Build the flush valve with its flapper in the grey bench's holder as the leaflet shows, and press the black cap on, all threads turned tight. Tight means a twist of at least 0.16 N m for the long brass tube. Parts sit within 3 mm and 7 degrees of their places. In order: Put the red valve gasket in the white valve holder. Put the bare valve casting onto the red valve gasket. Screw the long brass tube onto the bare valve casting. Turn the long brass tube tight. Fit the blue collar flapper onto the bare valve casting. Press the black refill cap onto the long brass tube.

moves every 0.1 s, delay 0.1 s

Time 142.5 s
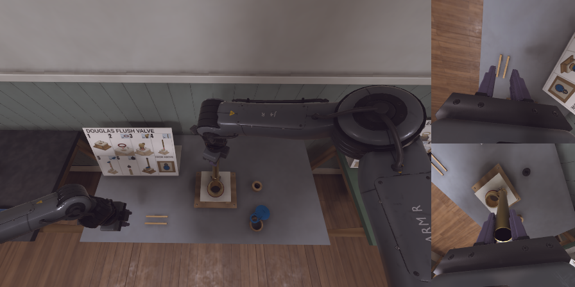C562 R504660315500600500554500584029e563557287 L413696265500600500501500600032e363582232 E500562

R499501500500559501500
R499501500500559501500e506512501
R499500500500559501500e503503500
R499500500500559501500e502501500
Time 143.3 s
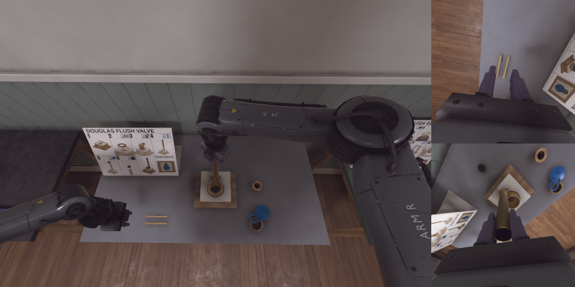C562 R504660315500600500571500429029e565563287 L413696265500600500501500600032e363582232 E500562

R500501500500559501500e502500500
R500501500500559500500e500497500
R499500500500558500500e499498500
R499500500500558500500e500499500
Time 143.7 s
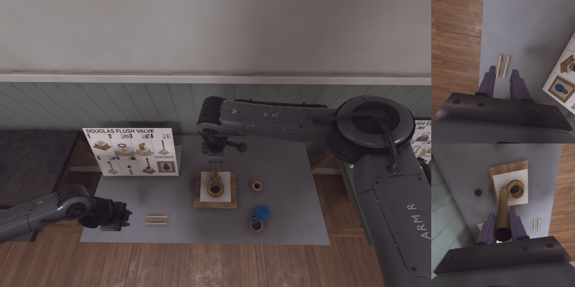C562 R504660315500600500489500401029e566562287 L413696265500600500501500600032e363581232 E500562

R500500500500559500500e500501500
R500500500500559500500e500501500
R500500500500559500500
R500500500500555500500
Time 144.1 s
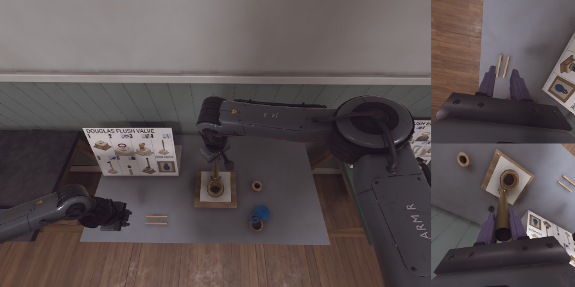C562 R504660315500600500416500446029e566563287 L413696265500600500501500600032e363581232 E500562

R500500500500534500500
hold
R500500500500502500500
hold
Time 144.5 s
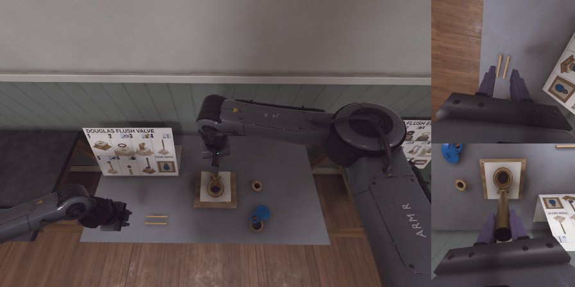C562 R504660315500600500401500484029e567567287 L413696265500600500501500600032e363582232 E500562

hold
R500500500500500500510
R500500500500500500509
hold
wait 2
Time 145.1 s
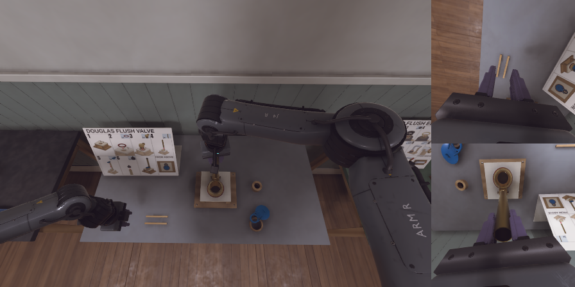C562 R504660315500600500401500485033e567567287 L413696265500600500501500600032e363582232 E500562

hold
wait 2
R500500500500475500500e498490500
R500500500500450500500
R500499500500442500500
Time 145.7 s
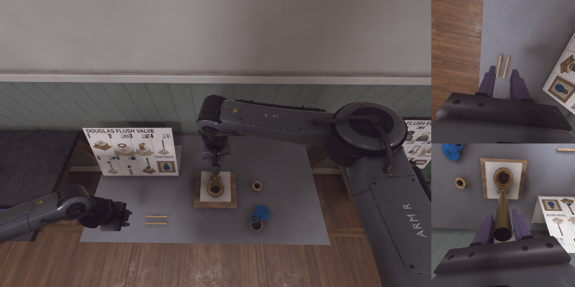C562 R504660315500600500405500470038e566565287 L413696265500600500501500600032e363582232 E500562

R500500500500442500500e495484499
R499500500500441500500
R500500500500441500500
R500500500500442500500e492481497
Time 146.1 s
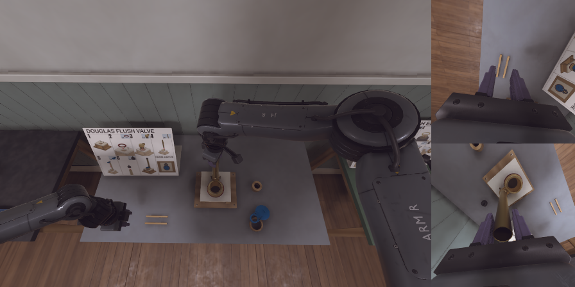C562 R504660315500600500463500407038e564559287 L413696265500600500501500600032e363582232 E500562

R500500501500442500500
R500499500500441500500
R500500500500441500500
R500500500500442500500e488482495
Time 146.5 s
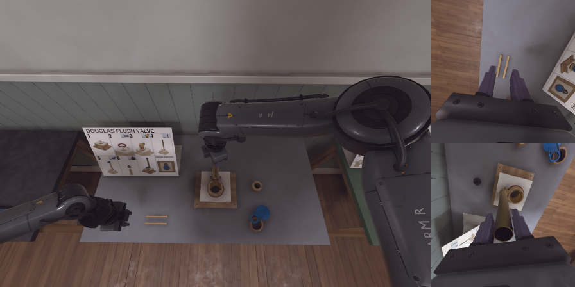C562 R504660315500600500549500413038e560551286 L413695265500600500501500600032e363581232 E500562

R500500500500442500500
R500499500500441500500e492488496
R500500500500442500500e498497499
R500500500500442500500e499498499
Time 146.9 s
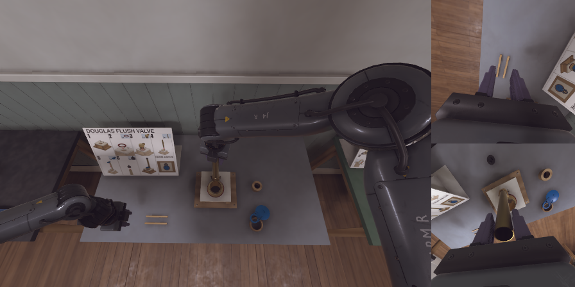C562 R504660315500600500599500484038e556545284 L413696265500600500501500600032e363582232 E500562

R499500500500441500500e499498499
R499500500500441500500e501500500
R500500500500442500500e503501501
R501500500500442500500e501500500
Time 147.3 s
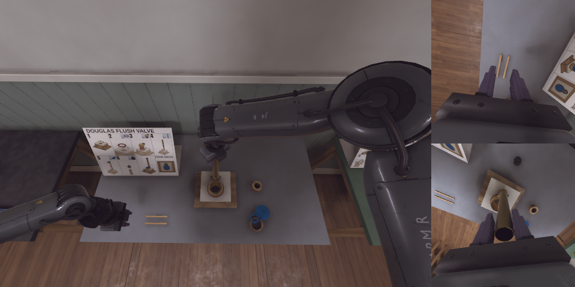C562 R503660315500600500574500567038e555544283 L413695265500600500501500600032e363581232 E500562

R500500500500441500500e500500500
R500500500500441500500e500500500
R500500500500442500500e500499500
R500500500500441500500e500500500
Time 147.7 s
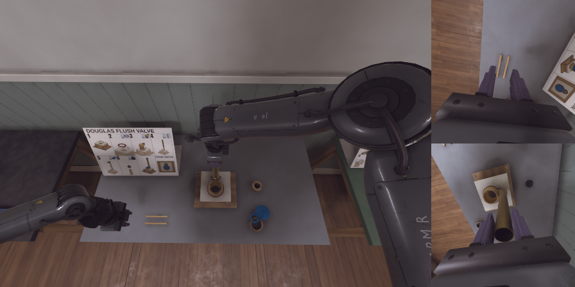C562 R504660315500600500495500600038e555544284 L413696265500600500501500600032e363581232 E500562

R500500500500445500500
R500500500499466500500
hold
R500500500500499500500
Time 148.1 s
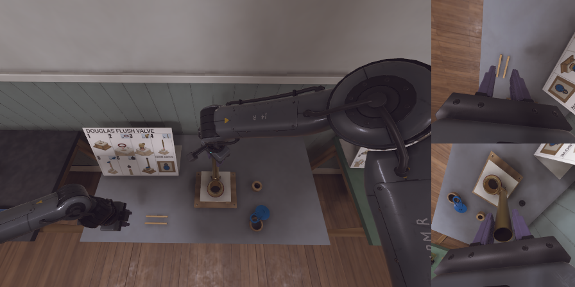C562 R504660315500600500429500570038e554543283 L413696265500600500501500600032e363582232 E500562

hold
R500500500500500500462
hold
hold
hold
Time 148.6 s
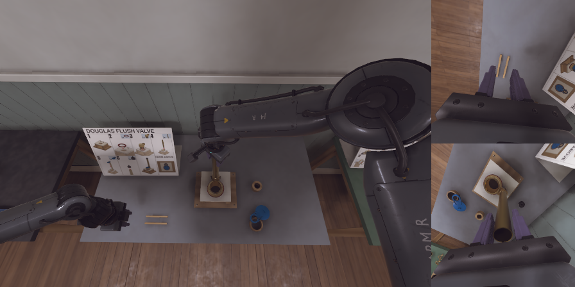C562 R504660315500600500428500569038e554543283 L413696265500600500501500600032e363582232 E500562

hold
hold
hold
hold
R500500500500525500500e514516506
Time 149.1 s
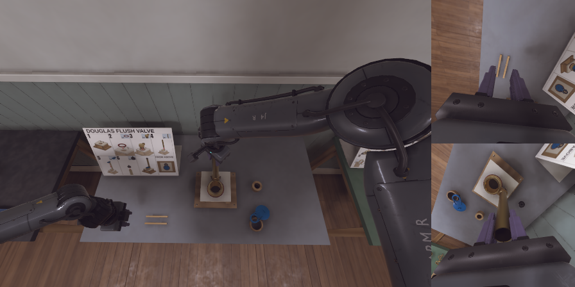C562 R504660315500600500428500569028e554543283 L413696265500600500501500600032e363582232 E500562

R500500500500550500500
R501500501500558500500
R500500501500558500500
R500500500500559500500
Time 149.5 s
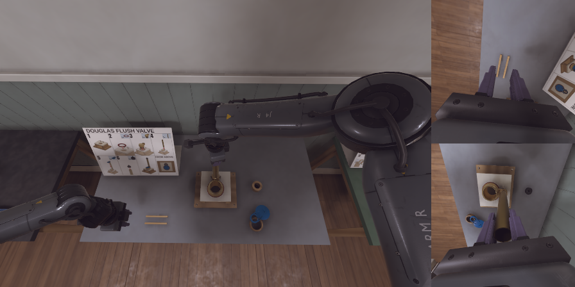C562 R504660315500600500490500599028e559550285 L413695265500600500501500600032e363581232 E500562

R500500500500559501500
R500500500500559501500
R499500500500559500500e507513502
R499500500500558501500
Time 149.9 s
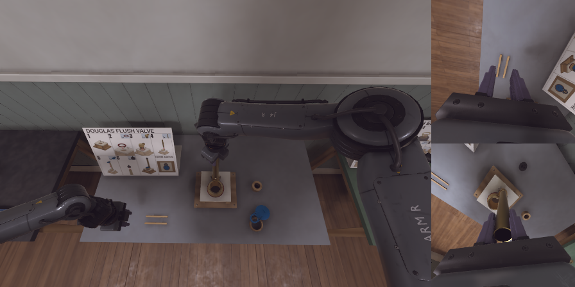C562 R504660315500600500572500570028e564558287 L413695265500600500501500600032e363581232 E500562

R500500500500558501500
R500500500500559501500e504511500
R499500500500559500500e500501500
R499500499500558500500e500501500
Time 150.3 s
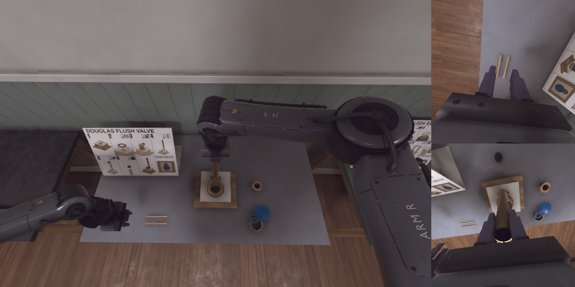C562 R504660315500600500599500488028e566563287 L413695265500600500501500600032e363581232 E500562

R499500499500558500500e499499500
R499500500500559501500e501499500
R499500500500559501500e502501500
R499500500500559500500e499498500
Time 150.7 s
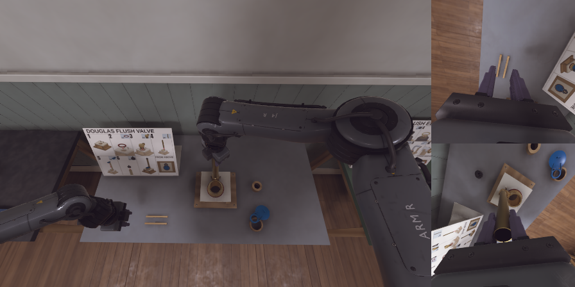C562 R504660315500600500553500415028e566563287 L413696265500600500501500600032e363581232 E500562

R499500500500558500500e499499500
R500500500500558501500e501500500
R500500500500559501500e503500500
R499500500500559500500e500501500
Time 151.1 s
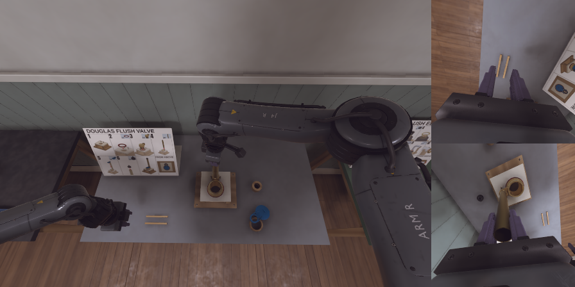C562 R504661315500600500468500405028e565563287 L413696265500600500501500600032e363582232 E500562

R499500500500559500500e500499500
R500500500500559500500e501502500
R500500500500554500500
R500500500500534500500
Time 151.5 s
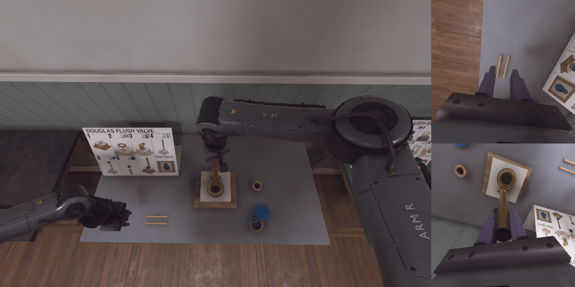C562 R504660315501600500406500465028e565563287 L413695265500600500501500600032e363581232 E500562

hold
R500500500500502500500
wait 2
R500500500500500500510
hold
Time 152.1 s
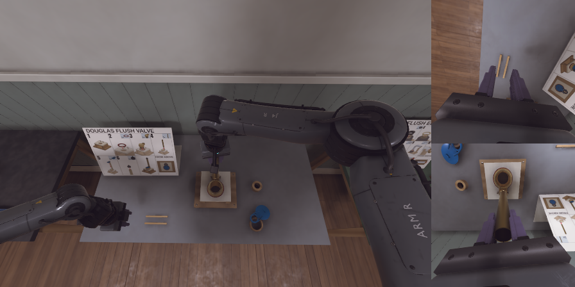C562 R504660315500600500401500485028e566565287 L413695265500600500501500600032e363581232 E500562

hold
hold
hold
hold
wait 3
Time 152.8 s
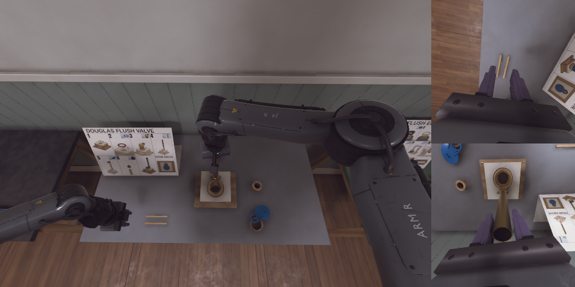C562 R504660315500600500401500485038e566565287 L413695265500600500501500600032e363581232 E500562

hold
R500500500500475500500
R500500500500450500500e496485500
R500499500500442500500
R500499500500442500500e494481498
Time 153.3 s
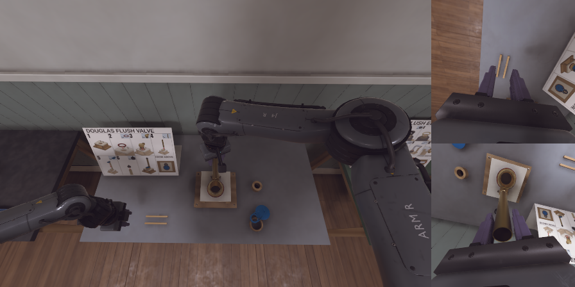C562 R504661315501600500414500450038e565563287 L413696265500600500501500600032e363582232 E500562

R500501500500441500500
R500500500500441500500
R500499500500442500500e493483498
R500500500500442500500
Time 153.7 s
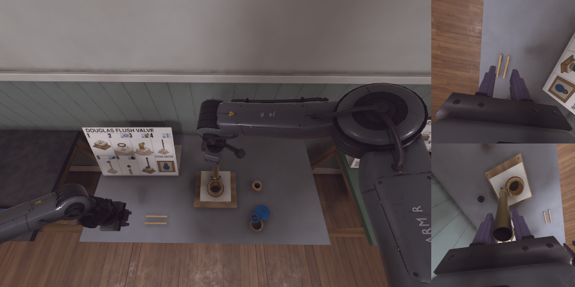C562 R504660315500600500485500401038e562555286 L413695265500600500501500600032e363581232 E500562

R500500500500441500500e490482496
R500501500500441500500
R500499501500442500500e488481494
R500499500500442500500e491487496
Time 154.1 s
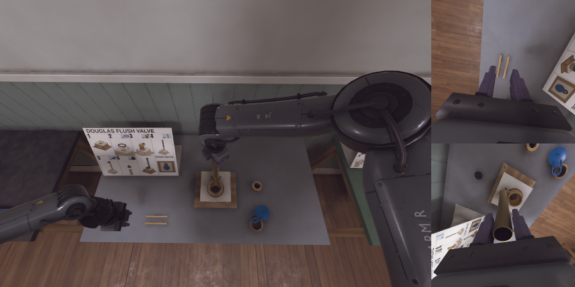C562 R504660315500600500567500426038e558548285 L413696265500600500501500600032e363582232 E500562

R500500500500441500500e496494498
R500500500500441500500e498497499
R500499500500442500500e501500500
R501500500500442500500e502503501
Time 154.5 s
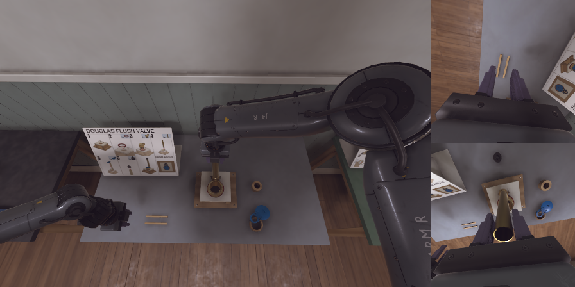C562 R504660315500600500600500506038e555544284 L413696265500600500501500600032e363582232 E500562

R500501500500441500500e500500500
R499500500500441500500e499500500
R500499500500442500500e500500500
R500500500500442500500e500500500
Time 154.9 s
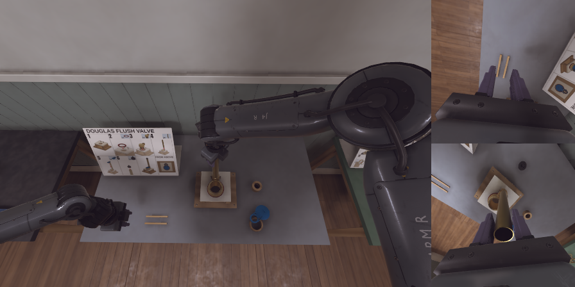C562 R504660315500600500558500582038e555545284 L413696265500600500501500600032e363582232 E500562

R500500500500441500500e500500500
R500500500500441500500e500500500
R500500500500441500500e501500500
R500500500500446500500e499500500
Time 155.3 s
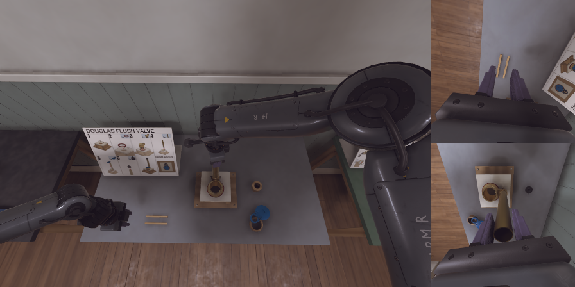C562 R504660315500600500473500596038e555544284 L413696265500600500501500600032e363581232 E500562

R500500500500466500500
hold
hold
hold
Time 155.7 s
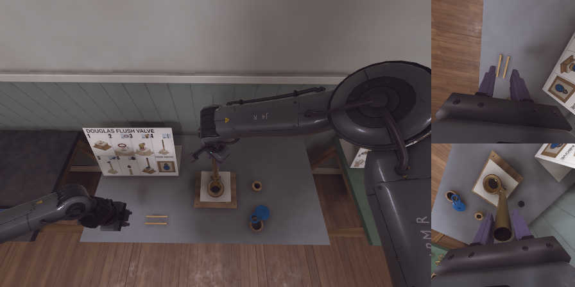C562 R504660315500600500428500570038e555544283 L413696265500600500501500600032e363581232 E500562

R500500500500500500462
hold
hold
hold
hold
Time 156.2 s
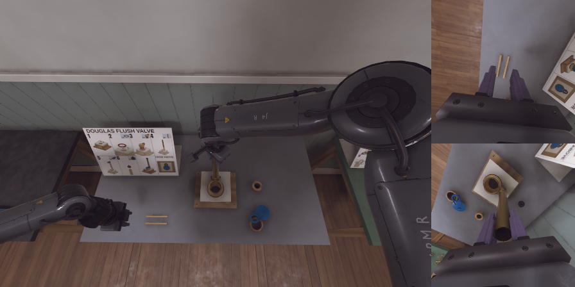C562 R504660315500600500428500570029e555544283 L413696265500600500501500600032e363582232 E500562

R500500500500500500500
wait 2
R500501500500525500500e512517506
R500501500500550500500
R500501500500558501500
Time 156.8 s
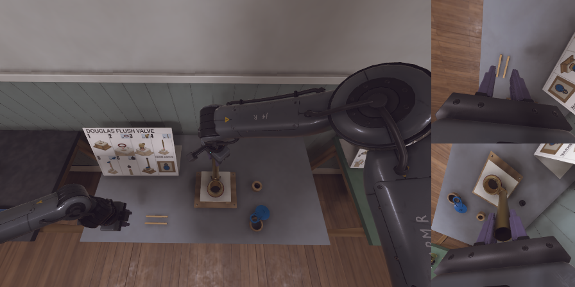C562 R504660315501600500439500580029e557547284 L413696265500600500501500600032e363582232 E500562

R500501500500558501500
R500501500500559501500
R500501500500559501500
R500501500500559501500e509515502
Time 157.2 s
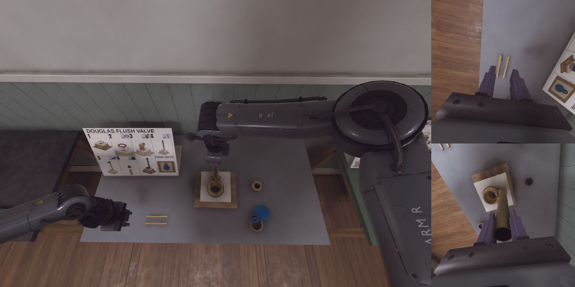C562 R504660315501600500523500597029e562555286 L413696265500600500501500600032e363582232 E500562

R499501500500559501500
R499501500500559501500e506512501
R499501500501559501500
R499501500501558501500e505509501
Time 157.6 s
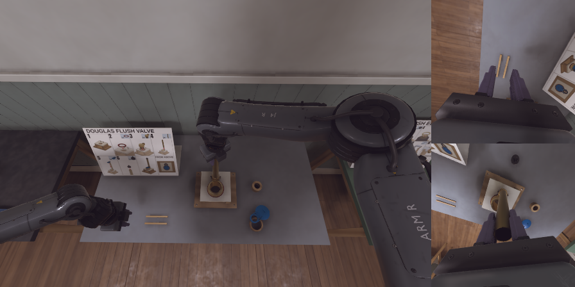C562 R504660315500600499591500543029e565561287 L413696265500600500501500600032e363581232 E500562

R500501500501558501500e503501500
R499501500500559500500e499498500
R499501500500559500500e500503500
R499501499501558500500e500501500
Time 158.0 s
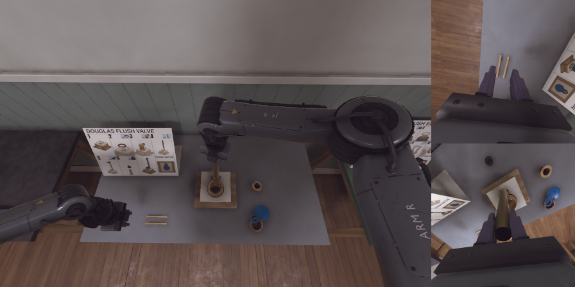C562 R504660315500600500590500456029e566563287 L413696265500600500501500600032e363582232 E500562

R499501500500558500500e502501501
R499501500500559500500e499500500
R499500500500559500500e499497500
R500500499501558500500e501499500
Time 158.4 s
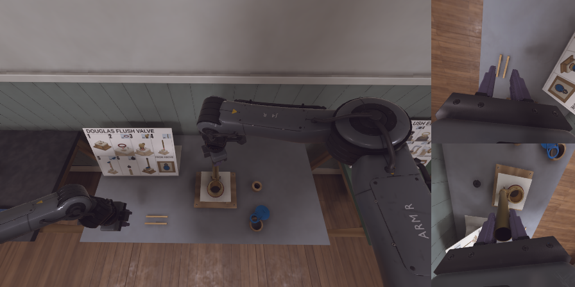C562 R504660315500600500522500403029e566563287 L413696265500600500501500600032e363582232 E500562

R499501500500558500500e499499500
R499501500500559500500e499502500
R499500500500559500500e500502500
R500501500500559500500e503505501
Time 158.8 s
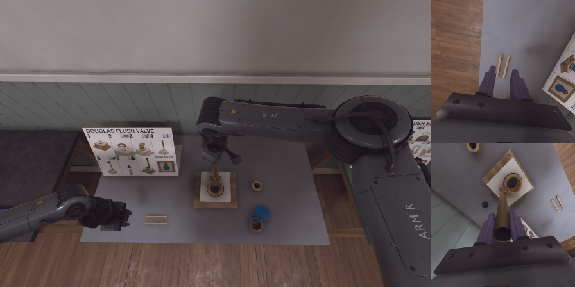C562 R504660315500600500438500421029e565563287 L413696265500600500501500600032e363582232 E500562

R500501500500555500500
R500500500500534500500
hold
R500500500500502500500
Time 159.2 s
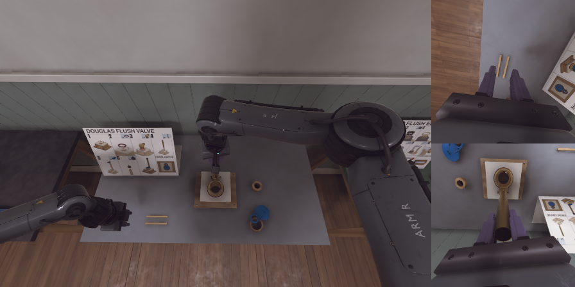C562 R504661315500600500401500483029e566567287 L413696265500600500501500600032e363582232 E500562

hold
hold
R500500500500500500510
hold
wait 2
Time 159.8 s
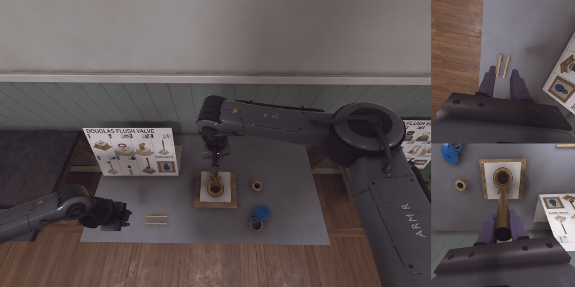C562 R504661315500600500401500485029e566567287 L413696265500600500501500600032e363582232 E500562

hold
hold
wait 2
R500500500500477500500
R500500500500453500500e498487500
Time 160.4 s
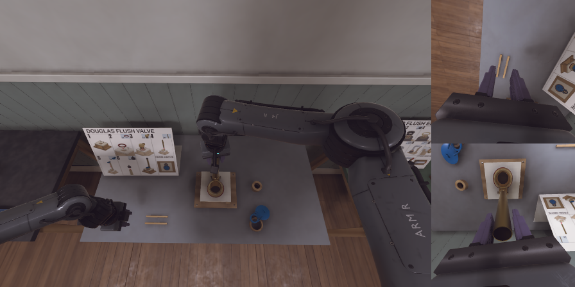C562 R504661315500600500401500485039e566567287 L413696265500600500501500600032e363582232 E500562

R500500499500446500500
R500500500500446500500e495484499
R499500500500445500500
R499500500500445500500
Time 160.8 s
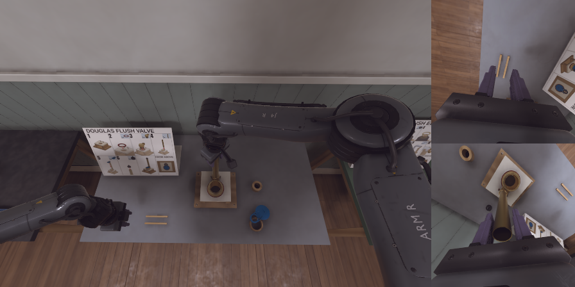C562 R504661315500600500439500421039e564561287 L413695265500600500501500600032e363581232 E500562

R500500499500446500500e494484498
R500499500500446500500
R500500500500445500500e492483497
R500500500500445500500
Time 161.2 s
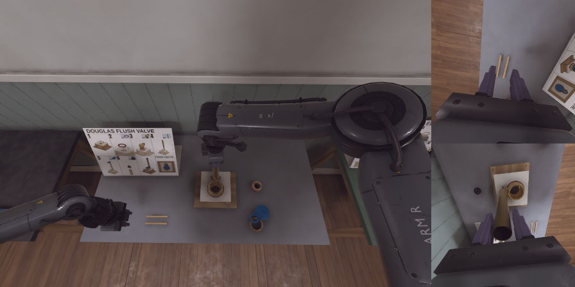C562 R503661315500600500517500401039e561554286 L413696265500600500501500600032e363582232 E500562

R500499500500446500500
R500500500500446500500
R500500500500446500500e499497499
R501500500500446500500e503501500
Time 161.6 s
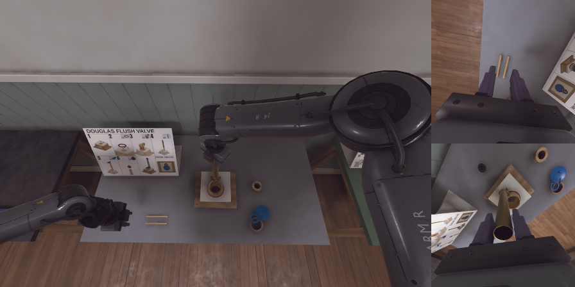C562 R503661315500600500585500447039e558548285 L413696265500600500501500600032e363582232 E500562

R501500500500445500500e502500500
R500500500500445500500e501500500
R500500500500446500500e500500500
R500500500500446500500e499500500
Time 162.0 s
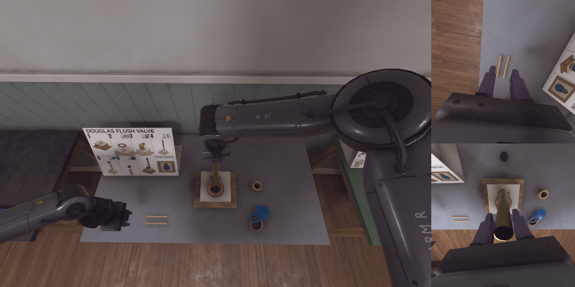C562 R504660315500600500596500526039e558548285 L413696265500600500501500600032e363581232 E500562

R500500500500445500500e500500500
R500500500500445500500e501500500
R500500500500445500500e500500500
R500500501500449500500e501500500
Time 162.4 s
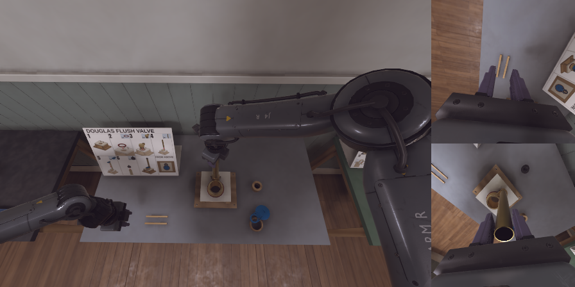C562 R504660315500600500546500589039e558548285 L413696265500600500501500600032e363581232 E500562

R500500500500469500500
R500500500500490500500
hold
R500500500500500500500
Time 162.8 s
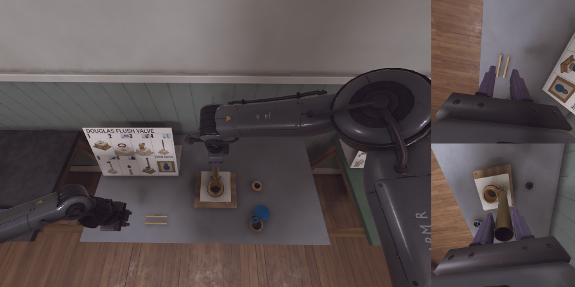C562 R504660315500600500498500600039e558548285 L413695265500600500501500600032e363581232 E500562

R500500500500500500461
hold
hold
hold
hold
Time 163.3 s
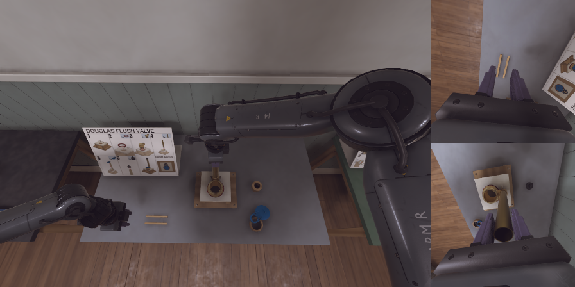C562 R504660315500600500498500600030e558548285 L413695265500600500501500600032e363581232 E500562

hold
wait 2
R500500500500523500500
R500500500500546500500
R500500500500554500500
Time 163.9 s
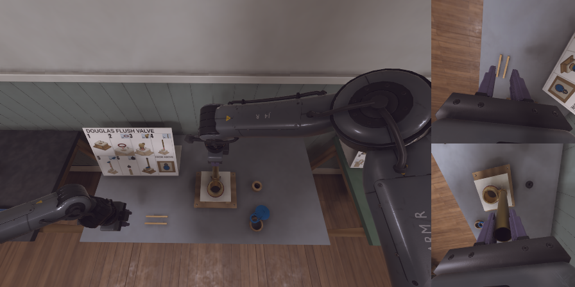C562 R504660315500600500512500599028e559549285 L413695265500600500501500600032e363581232 E500562

R500500500500555500500
R500500500500555501500
R500500500500554501500
R500500500500554501500
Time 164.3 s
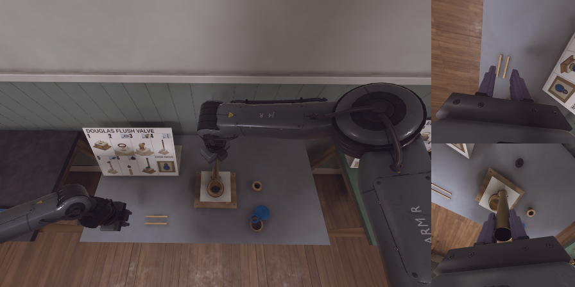C562 R504660315500600500582500558028e563556287 L413695265500600500501500600032e363581232 E500562

R499500500500554501500
R499500500500555501500e506512501
R499500500500555501500e501502500
R499500500500554501500
